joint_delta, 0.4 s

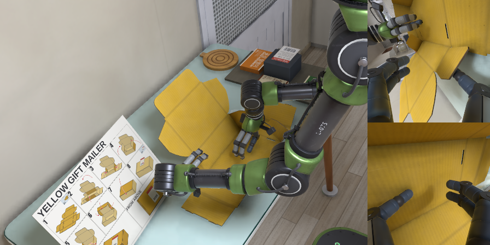R joints -26 6 82 -12 -89 -61, 468 6 29, 7 48 -88, 0 88 48, 58, tips 0 -37 137, 12 38 139, -12 38 139. L joints 16 13 66 35 -72 -127, 555 167 85, 6 -93 -36, 40 35 -84, 71, tips 0 45 144, 12 -43 145, -12 -43 145. Torso joints 681. Base. Camera -85 919 1114, 50 -57 -65, -82 -56 -14

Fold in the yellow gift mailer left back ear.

R507498482512528495524t500476502i500500500m500500500 L451418634489482571498t500498500i500500499m500500499 T499 B500500500
